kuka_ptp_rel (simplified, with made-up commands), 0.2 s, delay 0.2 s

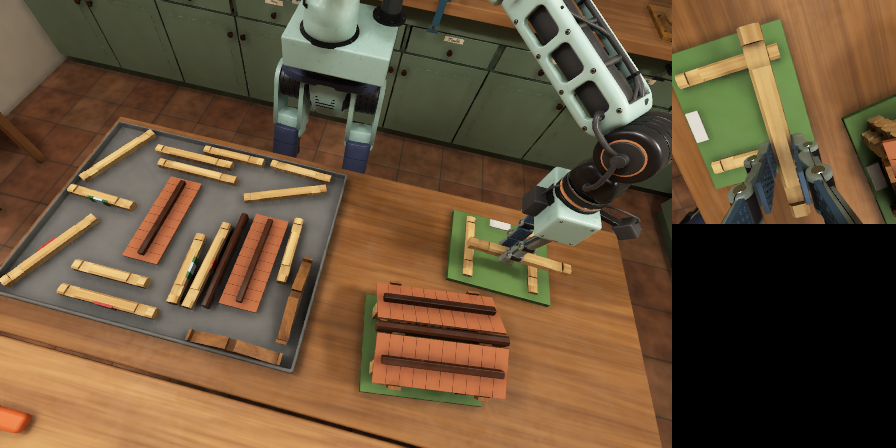R joints -43 59 4 51 -3 71 -41, 499 472 125, -1 0 -100, 100 -5 -1, 19. Torso joints 414. Base. Camera 847 174 671, -49 -5 -87, -23 97 8

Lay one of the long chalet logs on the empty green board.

PTP_REL {A1 -0.19, A2 1.57, A3 0.00, A4 -0.17, A5 -0.12, A6 -1.39, A7 0.22}
GRIP(0.0)
